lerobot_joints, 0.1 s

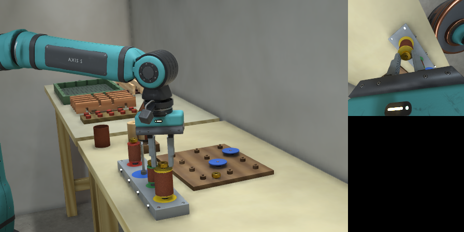R joints 33 -6 103 0 82 -107, 515 -294 124, 1 0 -100, -96 28 -1, 30. Camera 338 -1430 517, 18 95 -24, 98 -19 -5
{"j1.pos": 32.9, "j2.pos": -5.5, "j3.pos": 103.1, "j4.pos": 0.1, "j5.pos": 82.0, "j6.pos": -106.6, "grip.pos": 27}

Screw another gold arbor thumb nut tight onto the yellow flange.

{"j1.pos": 32.9, "j2.pos": -5.4, "j3.pos": 103.0, "j4.pos": 0.3, "j5.pos": 82.1, "j6.pos": -143.2, "grip.pos": 27}
